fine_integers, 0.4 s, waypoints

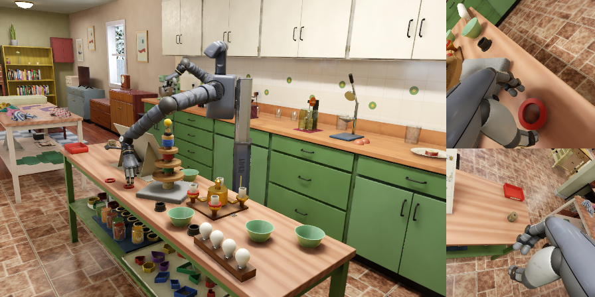R 429 -210 443, 0 0 -100, 98 21 0, 25, tips 15 27 125, 24 66 125, 6 67 125, -10 41 66, -22 39 59. L 464 558 38, 0 0 -100, 53 -85 0, 67, tips 15 -6 124, 24 -88 125, 6 -88 125, -10 -40 66, -21 -39 59. Base. Camera -164 2148 663, 8 -96 -26, -100 -9 3
42888,-21008,44251,19726,24444,17,2452,1479,2724,12473,2356,6635,12530,595,6718,12538,-999,4059,6559,-2158,3867,5928,46355,55778,3751,-30190,-8593,-44,6661,1484,-610,12433,2395,-8770,12536,614,-8771,12496,-1014,-4015,6606,-2142,-3855,5923,0,0,0

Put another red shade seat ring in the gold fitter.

42891,-20997,44251,19725,24445,15,2439,1495,2745,12475,2354,6644,12529,591,6725,12538,-1002,4051,6534,-2131,3871,5936,46396,55650,1674,-30196,-8577,-42,5706,1488,-1202,12435,2395,-8170,12535,614,-8271,12496,-1019,-4005,6605,-2069,-3870,5872,-1,0,1
